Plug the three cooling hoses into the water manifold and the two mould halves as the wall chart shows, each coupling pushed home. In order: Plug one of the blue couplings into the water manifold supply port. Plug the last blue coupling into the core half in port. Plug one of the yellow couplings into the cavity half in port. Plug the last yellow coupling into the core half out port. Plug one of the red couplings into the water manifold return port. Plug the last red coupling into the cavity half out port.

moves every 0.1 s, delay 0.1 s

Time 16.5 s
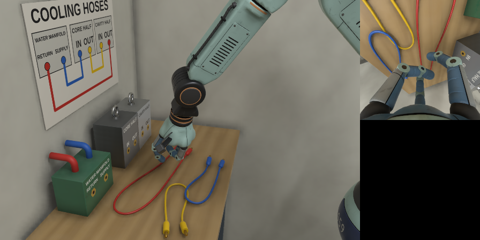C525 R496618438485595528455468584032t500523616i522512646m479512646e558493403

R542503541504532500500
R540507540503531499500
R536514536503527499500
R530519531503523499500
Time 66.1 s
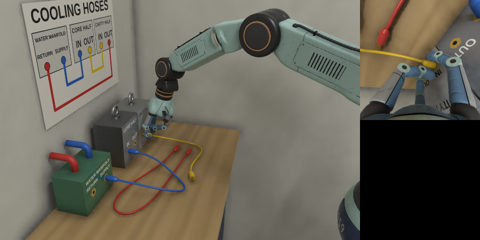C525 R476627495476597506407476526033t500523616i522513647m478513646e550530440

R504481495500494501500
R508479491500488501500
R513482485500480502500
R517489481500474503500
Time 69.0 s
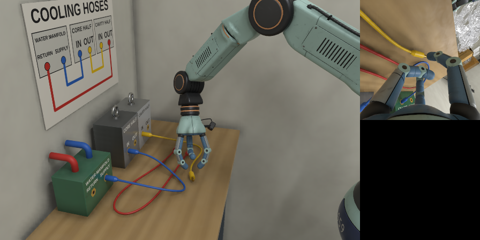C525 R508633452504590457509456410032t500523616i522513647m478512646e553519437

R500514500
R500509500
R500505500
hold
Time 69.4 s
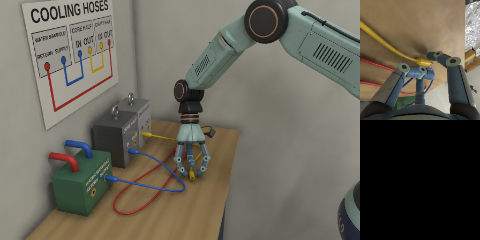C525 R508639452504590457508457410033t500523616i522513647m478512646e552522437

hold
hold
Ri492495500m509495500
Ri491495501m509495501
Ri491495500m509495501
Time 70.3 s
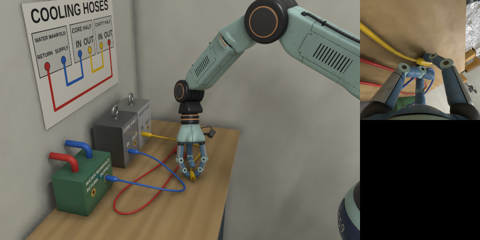C525 R508638452504590457508457410020t500523616i514508649m486507649e552522437

Rm515495495
hold
Ri487493494m514497494
R500504500i486493494
hold
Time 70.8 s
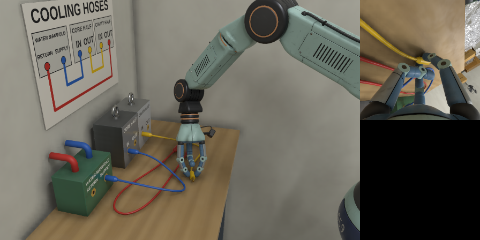C525 R508638452504590457508457410019t500523616i514507650m487505650e552522437

R500503500m514498494
R500499500
R500494500
R500486500
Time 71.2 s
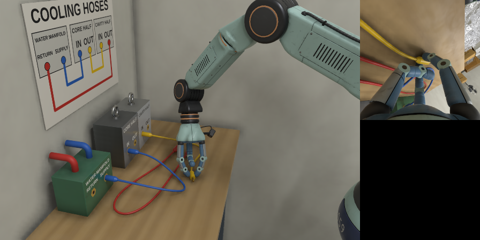C525 R508638452504590457508457410018t500523616i514505651m488505649e552522437

R500480500i486497494
R501479502500501500500
R502482504500504500500
R502488509500509500500
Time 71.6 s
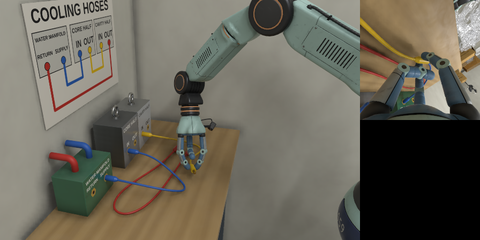C525 R508630452503590457508457410018t500523616i514503650m488504649e554517436

R502494513499514500500m513498494
R499498513499519500500i486498495
R495500511500523500500
R491500510501524500500
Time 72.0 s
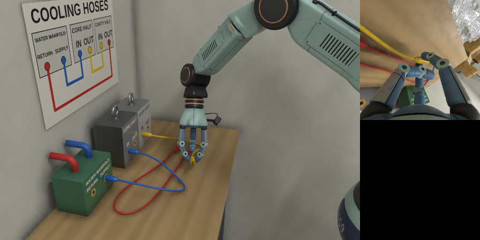C525 R508627457495590457490457410018t500523616i514503650m488504649e558514438

R489500508500524500500
R488500507500524500500
R487500507500524500500
R485499507500524500500
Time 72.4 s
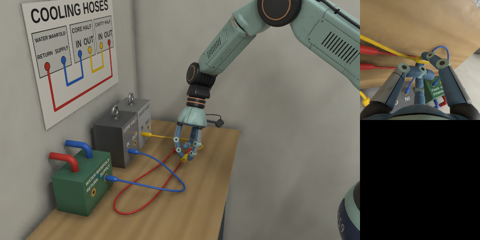C525 R503627460480590462458457420017t500523616i514503651m488504649e559512438

R484499506500524500500
R484499506501524501500
R484499506501524501500
R483497506500523500500
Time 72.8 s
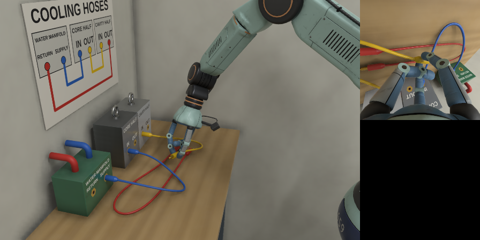C525 R496627464468590472432457440018t500523616i514503651m488504649e559510437

R481496507500523500500
R481496508500524500500
R481497508500524500500
R481499510501523500500
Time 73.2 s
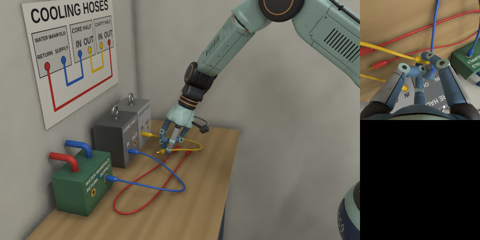C525 R488626467460591484415457468017t500523616i514503651m488504649e558509434

R481502511501524500500
R481505512500524501500
R483506514500523501500
R485505513500521500500
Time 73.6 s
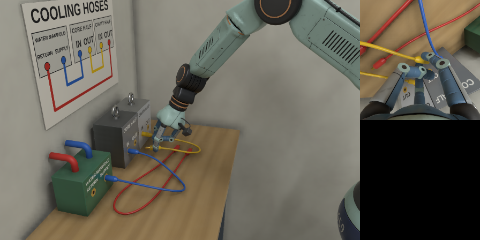C525 R479627473457590501410457503018t500523616i514503651m488504649e554512432

R487503512501518500500
R492502508501512500500
R496502504500506500500
R498501502500503500500
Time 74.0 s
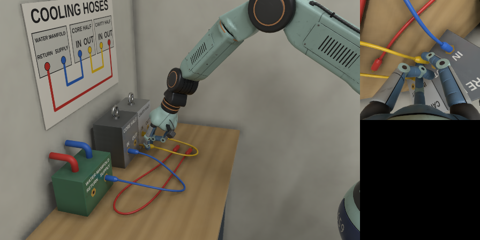C525 R474628477459591511412458522018t500523616i514503651m488504649e552515431

hold
hold
hold
hold
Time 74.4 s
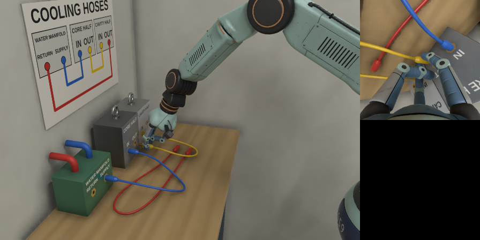C525 R474628478459591511413458524017t500523616i514503651m488504649e552515431

hold
R498499503
R496498506
R495499506
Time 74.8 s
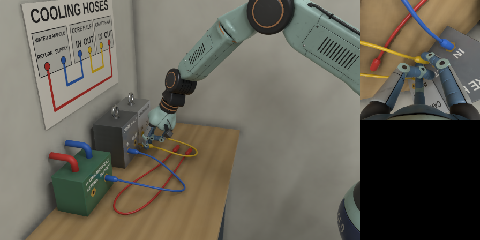C525 R473628479459591511413458524017t500523616i514503651m488504649e552516431

R495500503
R495500501
R494499501
R495499501
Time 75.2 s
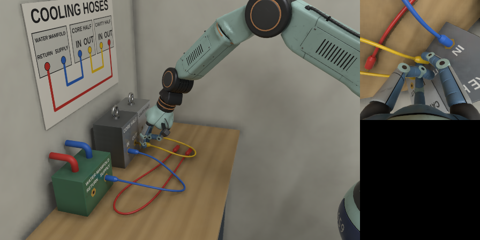C525 R471628480459591511413458524017t500523616i514503651m488504649e551518432

R495499501500500499500
R495499500500500498500
R495498499499500497500
R495497499499500497500
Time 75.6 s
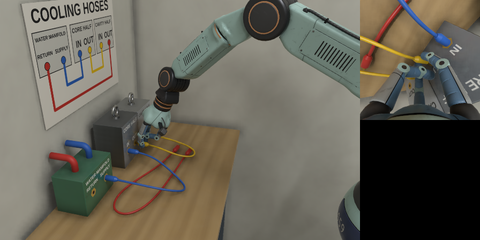C525 R469628480461591511412460524017t500523616i514502650m488502648e550519432

R495498500500500497500
R495498500
R494498500
hold
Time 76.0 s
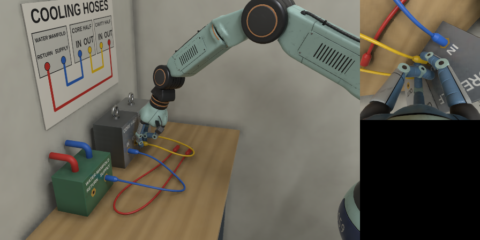C525 R468627480464593510410463524016t500523616i514500650m488500648e549521432

R497499501
R498500502
hold
R499501501
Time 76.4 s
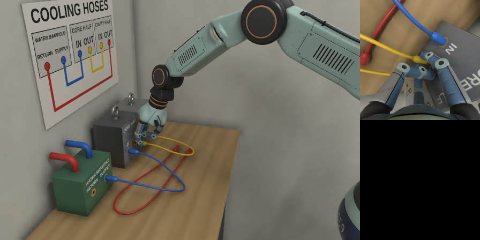C525 R467627480464593510410463524017t500523616i514500650m488500648e548521432

R500501500
hold
hold
Ri507505500m493504500
Ri509505499m491505499
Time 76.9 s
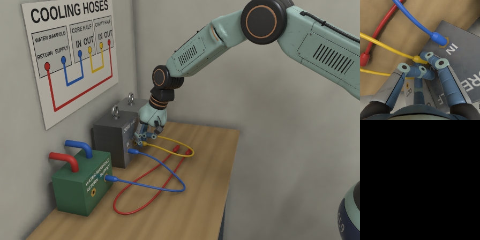C525 R467627480464593511410463524017t500523616i514501650m488501648e548521432

Ri509505499m491505499
Ri508507500m490507500
Ri503506499m496506500
Ri499505498m499505500
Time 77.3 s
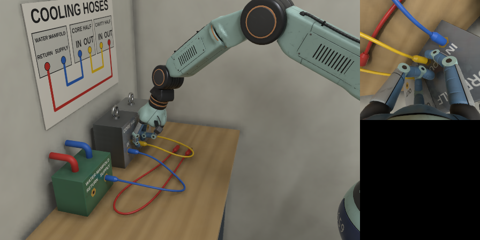C525 R467627480464593511410463524031t500523616i523508649m478507647e548521432

Ri498503498m502503500
Rm501502500
hold
hold
R506501498498500496500i500501500
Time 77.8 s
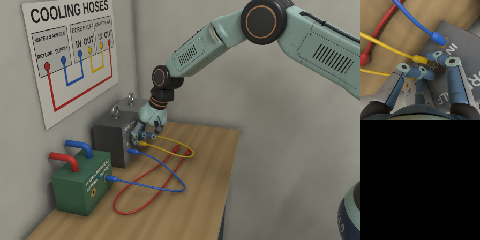C525 R467627480464593511410463524032t500523616i521512647m478512647e548521432

R512502496497500492500
R514502495497501491500
R512502495498500492500
R507501497
